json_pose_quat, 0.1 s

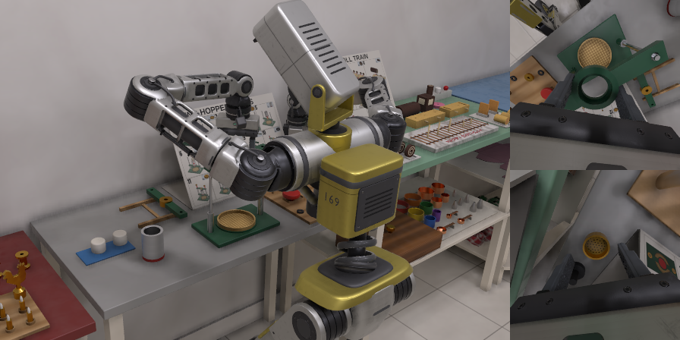R 540 -361 47, 0 0 -100, -70 71 0, 72. L 321 58 220, 0 0 -100, 71 71 0, 66. Base. Camera -841 935 854, 71 -57 -42, -62 -79 3
{"right": {"position": [0.540, -0.361, 0.047], "rotation": [0.001, -0.380, 0.925, 0.002], "gripper": 0.072}, "left": {"position": [0.321, 0.058, 0.220], "rotation": [0.001, -0.383, -0.924, -0.001], "gripper": 0.066}, "base": [0.000, 0.000, 0.000]}

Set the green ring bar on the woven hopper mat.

{"right": {"position": [0.541, -0.361, 0.047]}, "left": {"position": [0.321, 0.058, 0.193], "rotation": [0.000, -0.381, -0.925, -0.001], "gripper": 0.055}}
